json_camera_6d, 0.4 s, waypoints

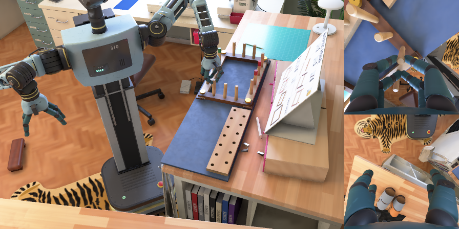R -458 35 1234, 9 72 69, 94 -30 19, 112, tips 19 -66 131, 19 66 131, -19 66 131, -19 -66 131. L 189 -169 1624, 13 71 70, -92 35 -19, 8, tips 19 11 130, 19 -14 131, -19 -5 127, -19 4 127. Base. Camera 2049, -9 -72 -69
{"right": {"position": [-0.458, 0.035, 1.234], "rotation": [-0.342, -0.626, 0.701, 0.936, -0.295, 0.193], "gripper": 0.112, "thumb": [0.019, -0.066, 0.131], "index": [0.019, 0.066, 0.131], "middle": [-0.019, 0.066, 0.131], "ring": [-0.019, -0.066, 0.131]}, "left": {"position": [0.189, -0.169, 1.624], "rotation": [0.380, 0.614, -0.692, -0.916, 0.352, -0.191], "gripper": 0.008, "thumb": [0.019, 0.011, 0.130], "index": [0.019, -0.014, 0.131], "middle": [-0.019, -0.005, 0.127], "ring": [-0.019, 0.004, 0.127]}, "base": [0.000, 0.000, 0.000]}

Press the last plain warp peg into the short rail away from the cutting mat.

{"right": {"position": [-0.458, 0.035, 1.234], "rotation": [-0.342, -0.626, 0.701, 0.936, -0.295, 0.194], "gripper": 0.112, "thumb": [0.019, -0.066, 0.131], "index": [0.019, 0.066, 0.131], "middle": [-0.019, 0.066, 0.131], "ring": [-0.019, -0.066, 0.131]}, "left": {"position": [0.188, -0.165, 1.627], "rotation": [0.380, 0.614, -0.692, -0.916, 0.352, -0.191], "gripper": 0.000, "thumb": [0.018, -0.014, 0.116], "index": [0.020, 0.027, 0.100], "middle": [-0.019, 0.025, 0.104], "ring": [-0.019, -0.026, 0.104]}, "base": [0.000, 0.000, 0.000]}
